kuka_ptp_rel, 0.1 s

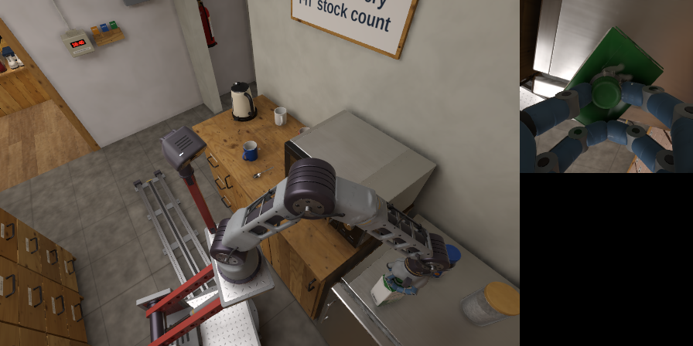R joints 31 30 100 1 50 24, 720 -291 1055, 0 1 -100, 56 -83 0, 19, tips 18 -17 145, 18 18 145, -18 5 142, -18 -5 141. Torso joints 487. Base. Camera 269 -431 1978, 15 64 -75, 94 -33 -9

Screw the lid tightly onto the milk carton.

PTP_REL {A1 -0.11, A2 -0.21, A3 0.30, A4 -0.17, A5 -0.14, A6 4.48}
GRIP(4.4)
